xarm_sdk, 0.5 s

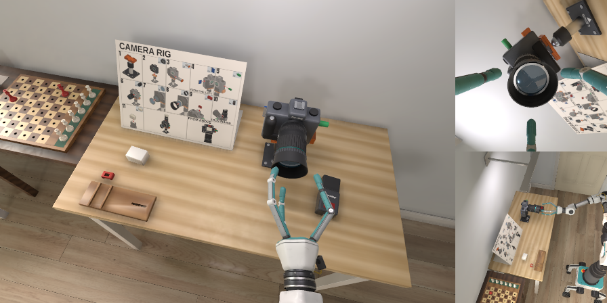R 685 -402 211, 99 14 -5, -15 92 -36, 101, tips 0 -56 200, 49 28 200, -49 29 200. Base. Camera 391 -295 767, 52 9 -85, 21 -98 2
arm.set_servo_cartesian([684.9, -402.4, 210.9, -98.1, 68.8, -89.5])
arm.set_gripper_position(490)
arm.move_thumb(0.0, -56.4, 199.6)
arm.move_index(49.3, 28.5, 199.9)
arm.move_middle(-49.2, 28.8, 199.8)
base.move(0.0, 0.0, 0.0)

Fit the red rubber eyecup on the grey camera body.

arm.set_servo_cartesian([633.2, -377.4, 209.8, -121.3, 68.3, -104.9])
arm.set_gripper_position(408)
arm.move_thumb(0.0, -46.2, 199.7)
arm.move_index(40.4, 23.3, 199.4)
arm.move_middle(-40.4, 23.4, 199.8)
base.move(-0.4, 0.0, 0.0)
